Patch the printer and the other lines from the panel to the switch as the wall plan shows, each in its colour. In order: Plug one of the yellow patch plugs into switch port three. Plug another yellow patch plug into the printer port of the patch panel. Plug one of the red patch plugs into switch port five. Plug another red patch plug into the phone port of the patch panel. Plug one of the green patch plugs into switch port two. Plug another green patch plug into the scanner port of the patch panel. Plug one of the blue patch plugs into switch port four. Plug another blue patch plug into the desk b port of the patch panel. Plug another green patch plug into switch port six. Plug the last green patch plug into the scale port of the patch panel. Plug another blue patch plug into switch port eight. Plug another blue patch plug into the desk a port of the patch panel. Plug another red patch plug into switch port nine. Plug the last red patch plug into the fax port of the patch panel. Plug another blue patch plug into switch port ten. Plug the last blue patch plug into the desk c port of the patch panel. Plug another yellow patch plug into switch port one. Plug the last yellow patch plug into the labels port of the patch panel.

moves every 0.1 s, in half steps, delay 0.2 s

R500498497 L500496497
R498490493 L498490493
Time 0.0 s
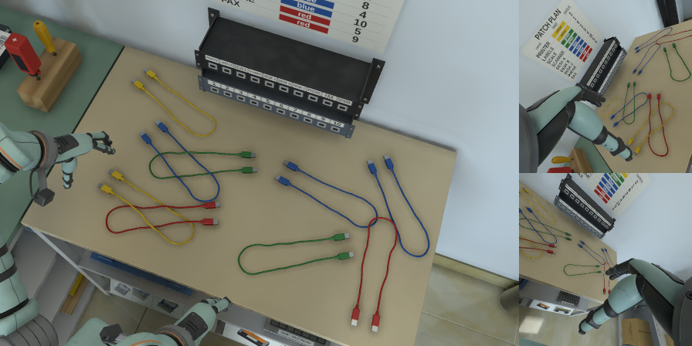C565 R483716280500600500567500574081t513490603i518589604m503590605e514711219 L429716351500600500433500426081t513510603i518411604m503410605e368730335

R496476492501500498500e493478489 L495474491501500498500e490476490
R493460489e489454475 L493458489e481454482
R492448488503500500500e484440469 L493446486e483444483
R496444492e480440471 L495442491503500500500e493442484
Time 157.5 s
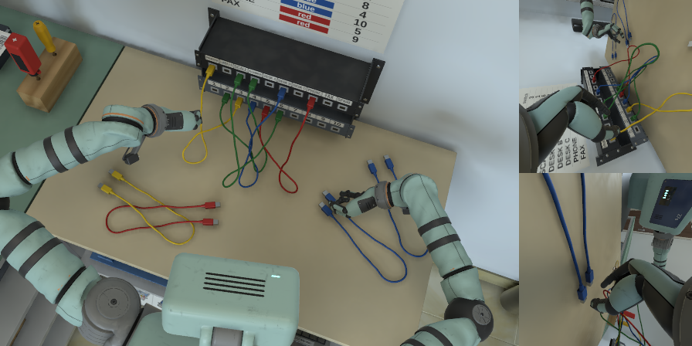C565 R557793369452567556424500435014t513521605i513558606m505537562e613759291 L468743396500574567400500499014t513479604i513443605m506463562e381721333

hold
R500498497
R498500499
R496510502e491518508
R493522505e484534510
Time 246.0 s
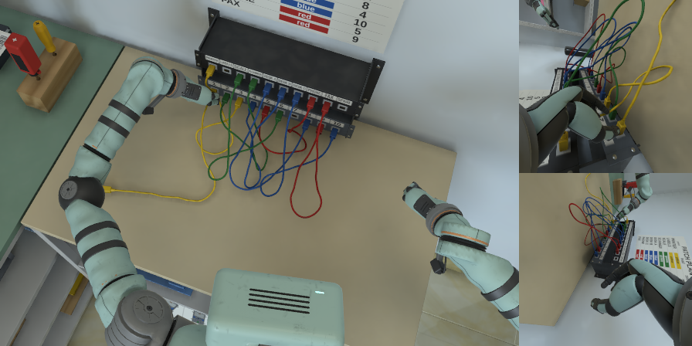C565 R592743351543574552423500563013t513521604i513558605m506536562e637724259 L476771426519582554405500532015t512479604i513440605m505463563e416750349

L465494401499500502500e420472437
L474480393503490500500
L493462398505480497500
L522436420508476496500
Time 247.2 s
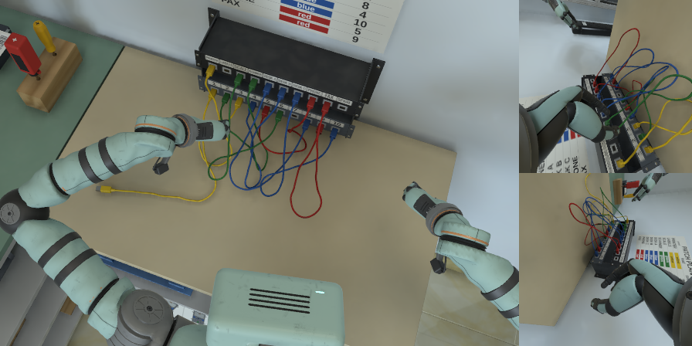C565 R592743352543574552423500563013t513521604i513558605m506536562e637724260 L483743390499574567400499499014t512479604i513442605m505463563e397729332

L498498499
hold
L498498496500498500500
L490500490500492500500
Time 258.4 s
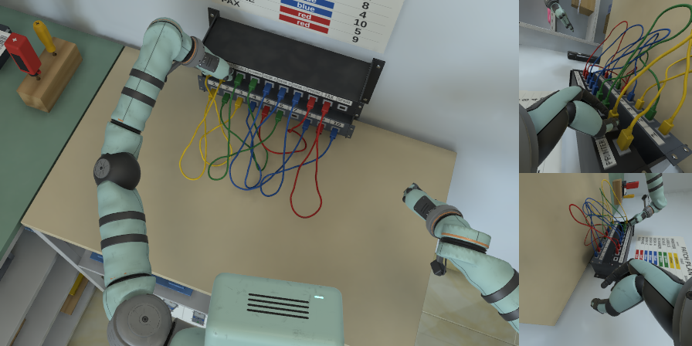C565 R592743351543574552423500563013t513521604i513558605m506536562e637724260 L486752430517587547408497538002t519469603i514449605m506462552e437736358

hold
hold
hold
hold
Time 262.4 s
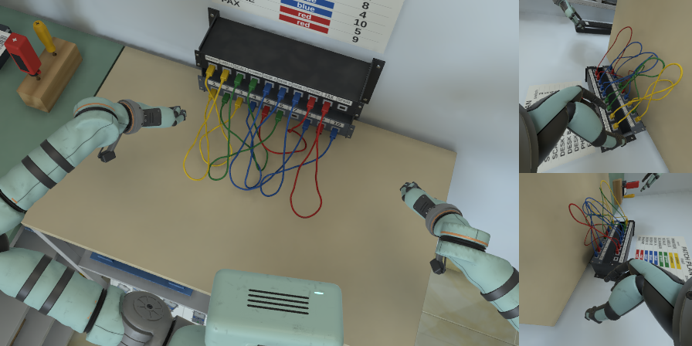C565 R592743351543574552423500563038t513505605i513574605m506536562e637724260 L455735393500574567400501499038t513495605i512426606m506463563e389714310

L455484501
L477492499
hold
L500496497
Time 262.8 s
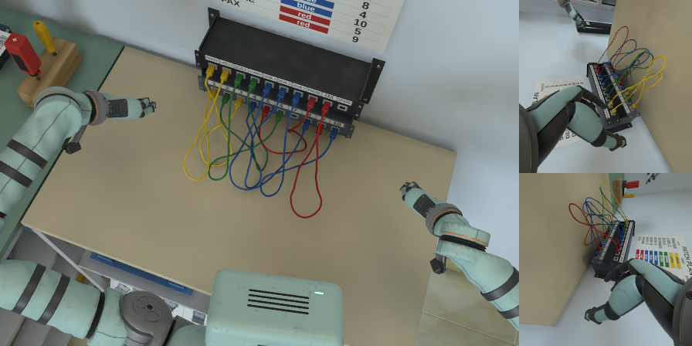C565 R592743351543574552423500563039t512504605i513574605m506536562e637724260 L443731394500574567400501499039t513496605i512426605m506463563e389709302

hold
hold
hold
hold
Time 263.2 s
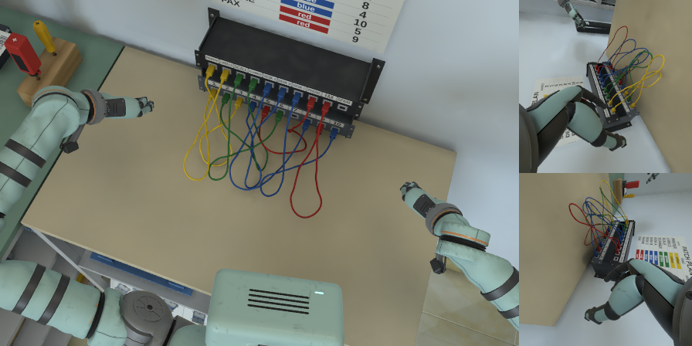C565 R592743351543574552423500563039t512504605i513574605m506536562e637724260 L441730394499574567400500499039t513496605i512426605m506463563e389709302

hold
hold
hold
hold
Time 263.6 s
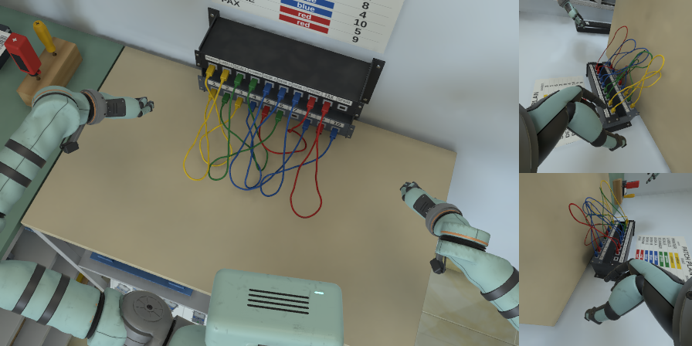C565 R592743351543574552423500563039t512504605i513574605m506536562e637724260 L441731394499574567400500499039t513496605i512426605m506463563e389709302

hold
hold
hold
hold
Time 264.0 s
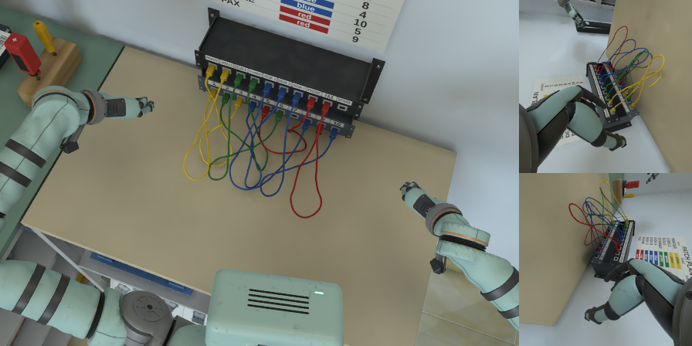C565 R592743351543574552423500563039t512504605i513574605m506536562e637724260 L441731394499574567400500499039t513496605i512426605m506463563e389709302

done
